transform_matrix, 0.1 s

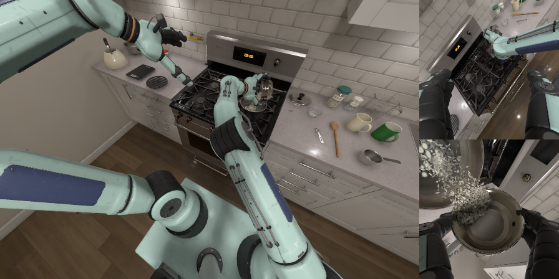R 795 110 214, 81 -46 -38, 54 32 78, 113, tips 0 -71 177, 15 67 178, -15 63 178. L 451 381 453, 71 -31 -64, -65 -63 -42, 152, tips 0 92 177, 15 -91 178, -15 -91 178. Camera 33 36 706, 50 29 -82, 50 -87 0
right matrix: 0.234 0.544 0.806 0.795 0.830 0.320 -0.457 0.110 -0.506 0.776 -0.377 0.214; gripper: 0.113; thumb: 0.000 -0.071 0.177; index: 0.015 0.067 0.178; middle: -0.015 0.063 0.178
left matrix: 0.276 -0.652 0.706 0.451 -0.711 -0.633 -0.306 0.381 0.647 -0.418 -0.638 0.453; gripper: 0.152; thumb: 0.000 0.092 0.177; index: 0.015 -0.091 0.178; middle: -0.015 -0.091 0.178

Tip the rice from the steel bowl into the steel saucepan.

right matrix: 0.249 0.522 0.816 0.794 0.791 0.377 -0.482 0.116 -0.559 0.765 -0.319 0.215; gripper: 0.098; thumb: 0.000 -0.049 0.178; index: 0.015 0.046 0.178; middle: -0.015 0.044 0.178
left matrix: 0.275 -0.652 0.707 0.450 -0.711 -0.633 -0.306 0.380 0.647 -0.418 -0.638 0.454
